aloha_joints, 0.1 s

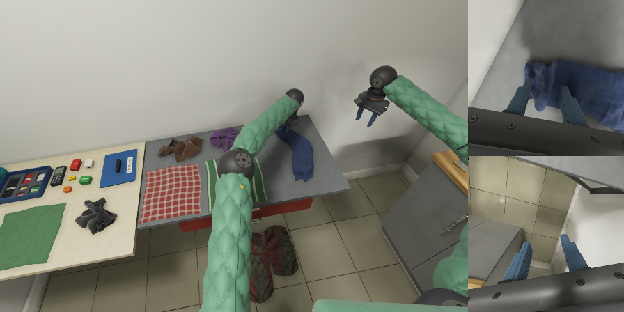R joints 83 68 -66 92 87 -107 93, 771 -577 911, 0 0 -100, 94 35 0, 47. L joints 100 -16 -115 40 -74 75 -19, 969 -294 794, 21 6 -98, -93 -30 -22, 44. Torso joints 450. Base. Camera 145 148 1645, 64 -13 -75, -28 -96 -7
[1.748, -0.276, -2.012, 0.691, -1.293, 1.312, -0.325, 0.40, 1.442, 1.181, -1.151, 1.613, 1.525, -1.861, 1.631, 0.42, 0.450, 0.000, 0.000, 0.000]

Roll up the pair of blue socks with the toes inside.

[1.744, -0.284, -1.995, 0.664, -1.271, 1.342, -0.347, 0.43, 1.442, 1.181, -1.151, 1.613, 1.525, -1.861, 1.631, 0.42, 0.450, 0.000, 0.000, 0.000]
